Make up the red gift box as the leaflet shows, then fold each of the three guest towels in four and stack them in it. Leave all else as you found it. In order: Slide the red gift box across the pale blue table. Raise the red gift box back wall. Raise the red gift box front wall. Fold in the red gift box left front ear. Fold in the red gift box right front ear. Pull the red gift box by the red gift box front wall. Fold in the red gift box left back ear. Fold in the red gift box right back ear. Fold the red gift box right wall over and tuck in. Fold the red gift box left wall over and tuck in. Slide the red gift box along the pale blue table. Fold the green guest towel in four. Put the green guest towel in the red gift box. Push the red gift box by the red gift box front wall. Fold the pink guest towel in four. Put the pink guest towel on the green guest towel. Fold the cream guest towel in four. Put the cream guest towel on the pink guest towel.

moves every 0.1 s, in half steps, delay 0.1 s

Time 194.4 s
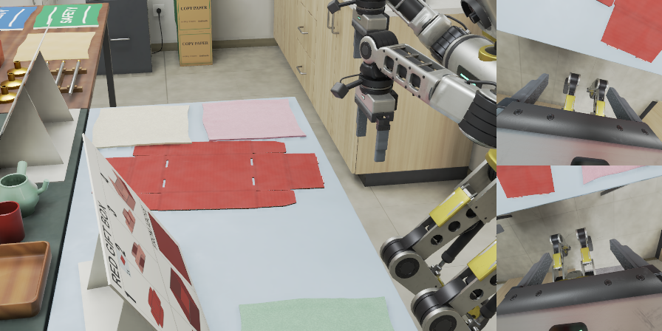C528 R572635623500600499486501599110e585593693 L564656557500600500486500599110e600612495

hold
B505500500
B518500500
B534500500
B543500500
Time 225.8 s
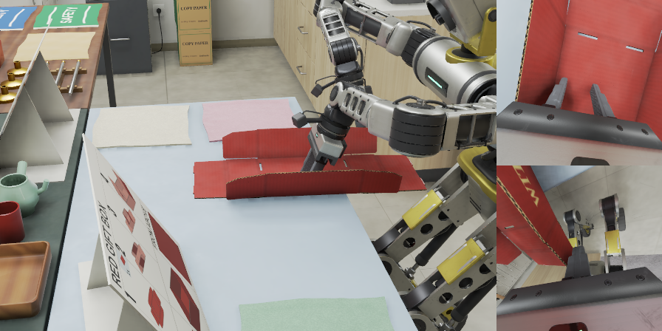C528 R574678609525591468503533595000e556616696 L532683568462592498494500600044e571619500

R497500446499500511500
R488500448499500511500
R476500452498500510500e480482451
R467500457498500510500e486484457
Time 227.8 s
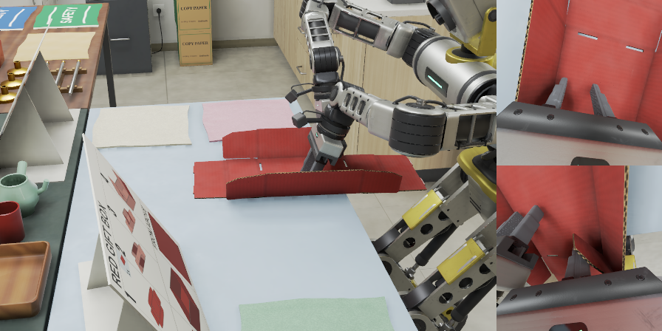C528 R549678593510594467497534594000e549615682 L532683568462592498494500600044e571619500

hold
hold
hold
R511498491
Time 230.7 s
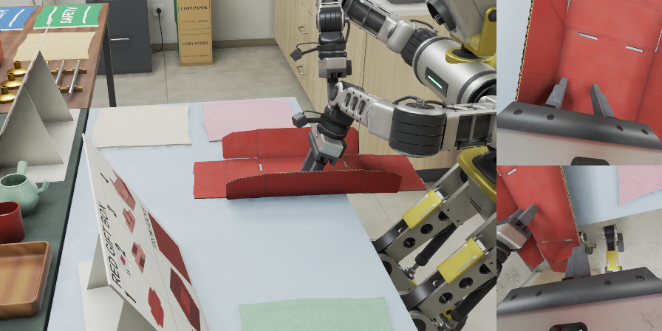C528 R546661614502594466494534594000e563612702 L532683568462592498494500600044e571619500

R414514509499500506500
R413516502501500507500
R413518499499500508500
R413518499499500508500
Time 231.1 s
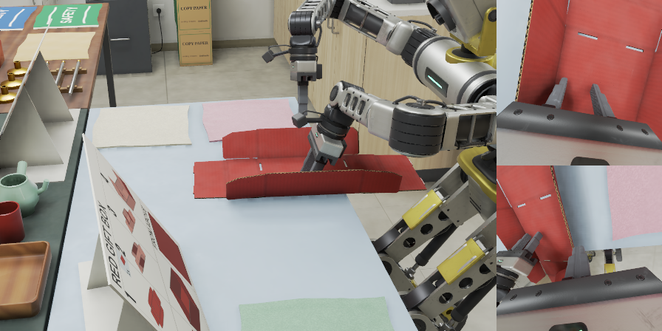C528 R530664615499594466493534594000e560615699 L532683568462592498494500600044e571619500

R413516502499500508500
R413518499e478504474
R417524496499502506500
R423534491501502507500
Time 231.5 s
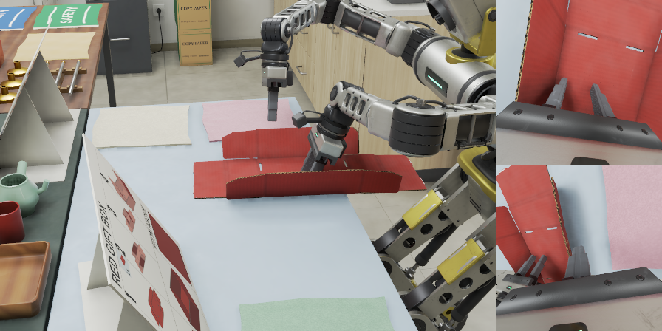C528 R509669615494594466491534594000e554617694 L532683568462592498494500600044e571619500

R427544487501500507500
R432548484499500506500
R446542485498500504500
R463530489498500504500
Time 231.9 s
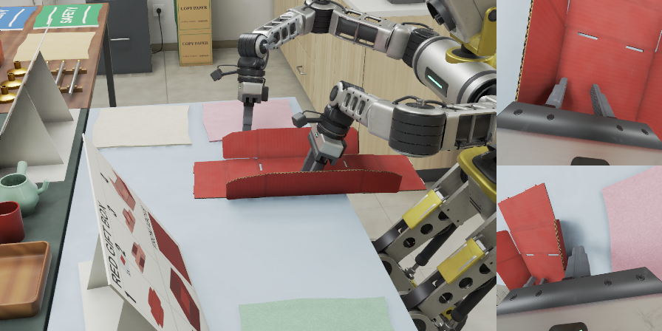C528 R496679612491593466490533594000e548622686 L532683568462592498494500600044e571619500

R479516494
hold
hold
hold
R489500481
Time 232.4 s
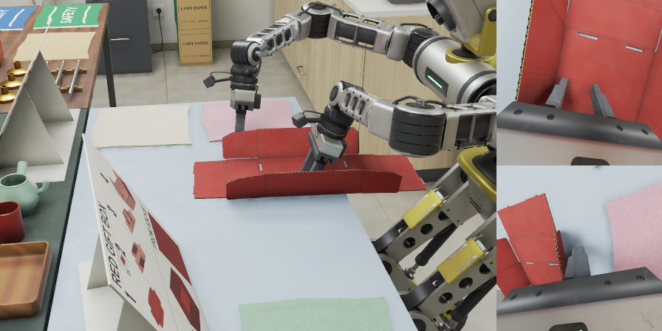C528 R494680612490593465490534594000e548623684 L532683568462592498494500600044e571619500

R480502460
R482502447
R489500446
R502500446
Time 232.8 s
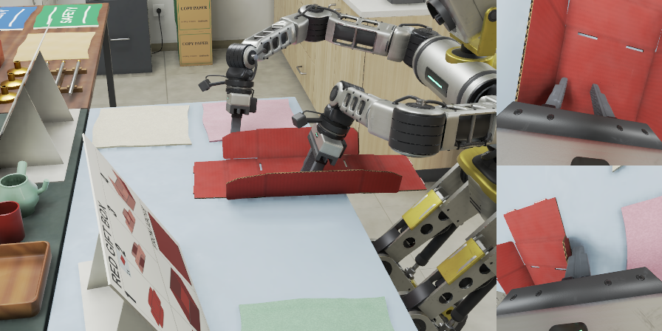C528 R491680603490593465490534594000e544624675 L532683568462592498494500600044e571619500

R512502449e492490465
R522502451
R530502455
R537502464
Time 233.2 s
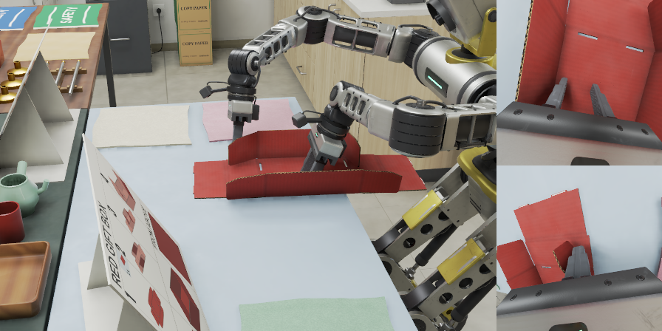C528 R495680591490593465490534594000e542622669 L532683568462592498494500600044e571619500

R544500471
R546500480
R545500489
R546500499
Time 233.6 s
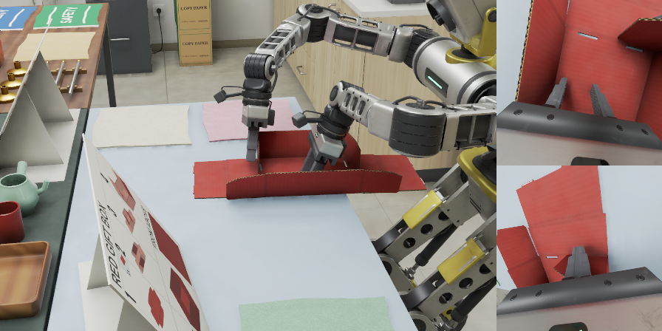C528 R504680587490593465490534594000e543620669 L532683568462592498494500600044e571619500

R544502506
R537502511
R533502514
R526500515
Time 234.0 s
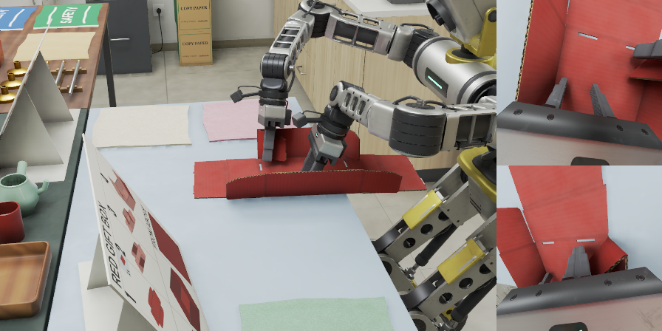C528 R513680588490593465490534594000e545619674 L532683568462592498495500600044e571619500

R520500515
hold
R503502503
hold
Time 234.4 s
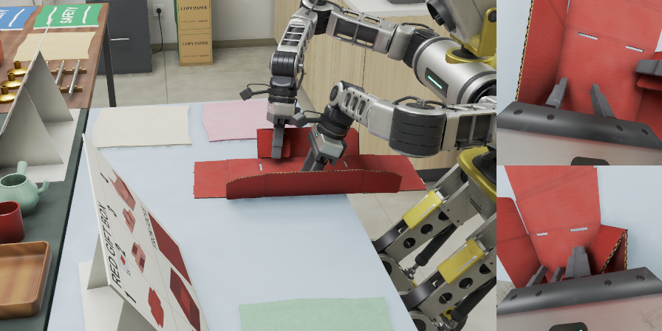C528 R517680590490593465490534593000e546618677 L532683568462592498495500600044e571619500

hold
hold
R488498495
R477492488
R467488486e494492477
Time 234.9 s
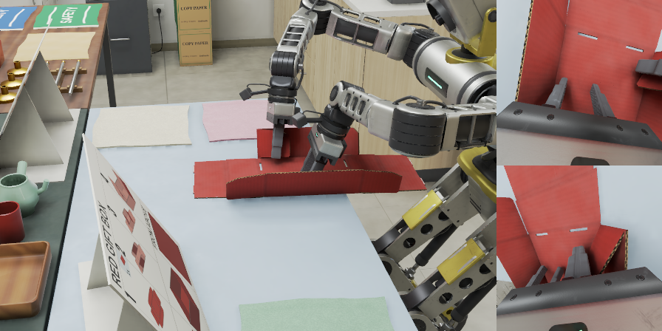C528 R514679589490593465490534594000e545618675 L532683568462592498495500600044e571619500

R460486489
R456482494
R456480503
R455476511
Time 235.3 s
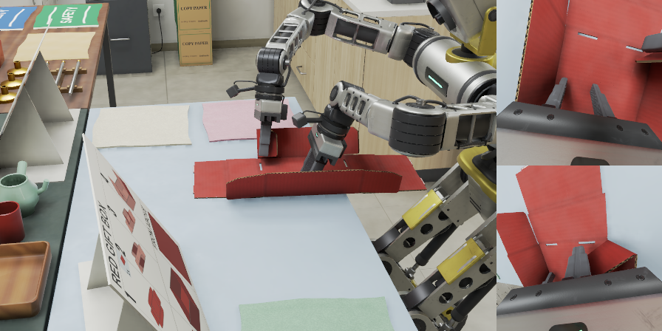C528 R505675588490593465490534594000e544618671 L532683568462592498495500600044e571619500

R456472519
R458466527
R461458535
R469452538
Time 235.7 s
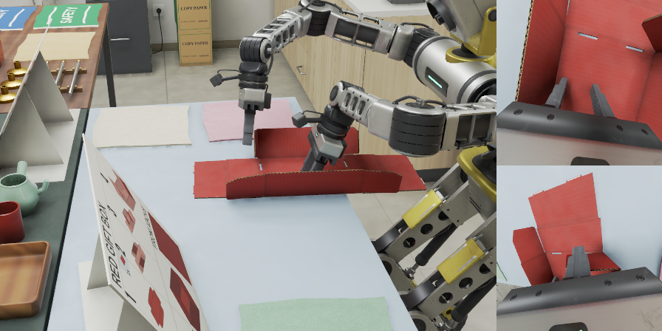C528 R496667594490593465490534594000e544617671 L532683568462592498495500600044e571619500

R478450533
R487468519
hold
hold
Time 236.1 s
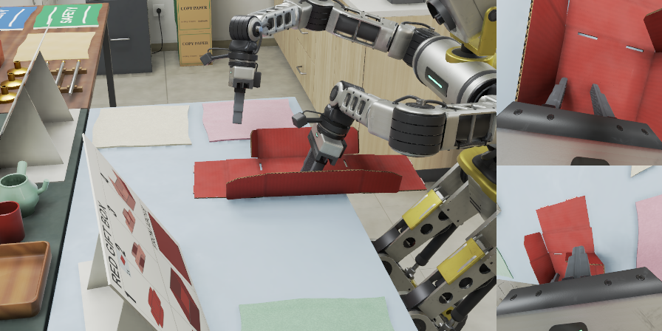C528 R493660599490593465490534594000e545615673 L532683568462592498495500600044e571619500

hold
hold
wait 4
R511502504505500496512
R525502508509502492535
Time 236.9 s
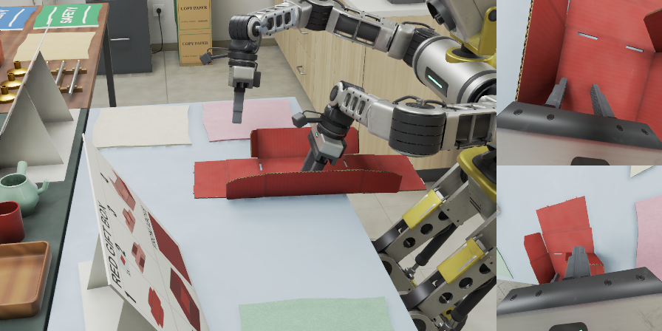C528 R495660599491594467490532594024e545614673 L532683568462592498495500600044e571619500

R541500512514502489500
R552498516517500486517
R558500517517500486500e509480505
R558504517514502489506e512478511
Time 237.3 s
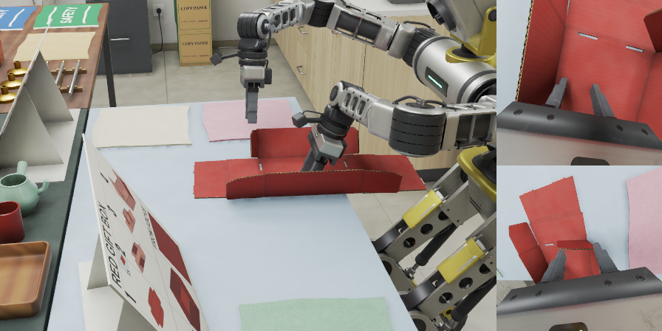C528 R507660602500598478494521597059e547611673 L532683568462592498495500600044e571619500

R558510514511500494500e511488519
R556514511506500498503
R545524507504500499500
R532536504506500498500
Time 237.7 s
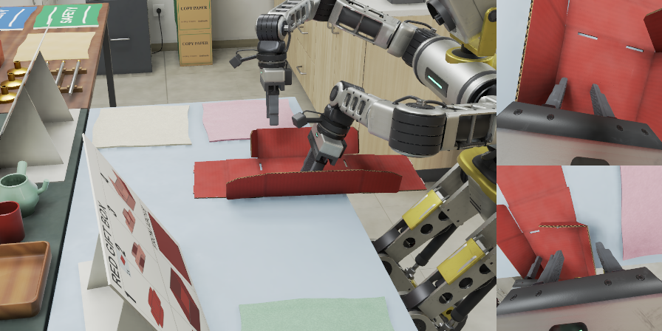C528 R517663604501598483494517598062e549609678 L532683568462592498495500600044e571619500

R518550503507500499500
R507558499507500499494
R502562496507500499500
R501560494508500501492
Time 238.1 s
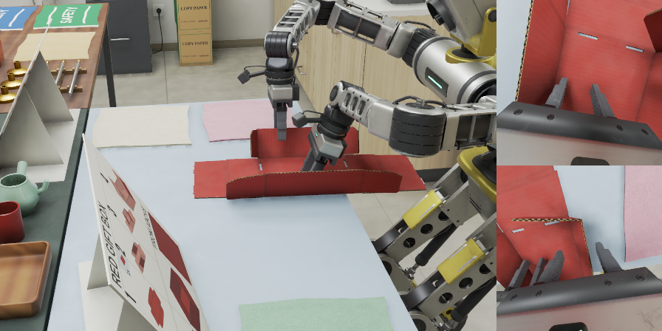C528 R520675604502599488495512599055e547613677 L532683568462592498495500600044e571619500

R501548494e491508479
R499534496506500501484e493504482
R498520494
R499512493503500500482
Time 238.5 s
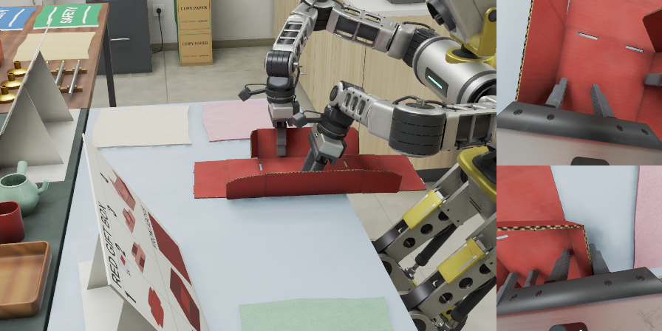C528 R520683603501600493494508600022e545615673 L532683568462592498495500600044e571619500

R501506492503500500500
R501506492503500500482
R499504493
R497506500
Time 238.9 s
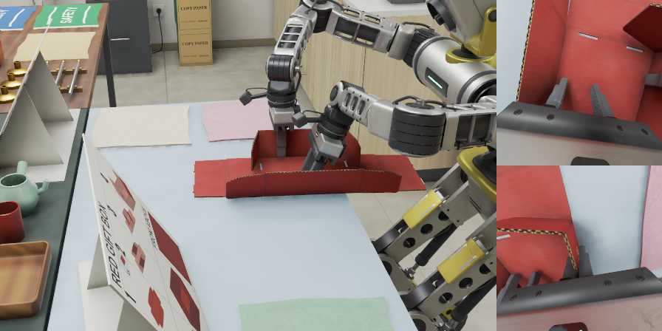C528 R520683601501600493494507600002e545615671 L532683568462592498495500600044e571619500

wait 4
R497510500
R497512500
R497512500500498500500
hold
R497514500
L502516499
hold
hold
L502500499502500493495
L502484499505502488483
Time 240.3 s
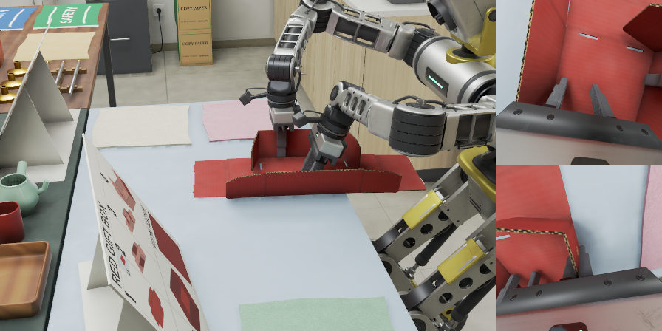C528 R520683601501600494494507600002e544615671 L532683568462592498495500600044e571619500

L500456500507502484500
L500438500510502481488
L505434493512504480500
L513436484513504479485
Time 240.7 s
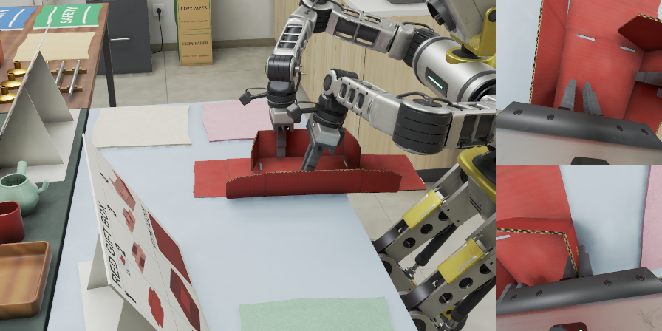C528 R520683601501600493494507600002e544615671 L533671567476597506497493600015e574616498

R498512501 L521442475513502479500
L526448468515502480500
R498514501 L535466463515502480500
L544484459510500481500
